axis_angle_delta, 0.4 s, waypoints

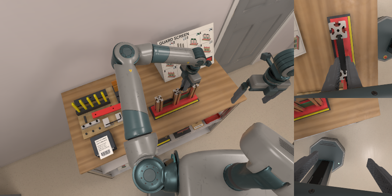R 380 -205 378, 0 0 -100, 0 -100 0, 128. L 556 40 197, -3 8 -100, -91 -41 0, 15. Base. Camera 25 229 1084, 46 3 -89, 1 -100 -3

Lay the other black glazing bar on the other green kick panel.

right position: 0.0 0.1 0.0
left position: -0.1 0.4 -1.1; rotation: -0.91 -0.41 -0.01 4.9; gripper: 0.0
base: 0.0 0.0 0.0
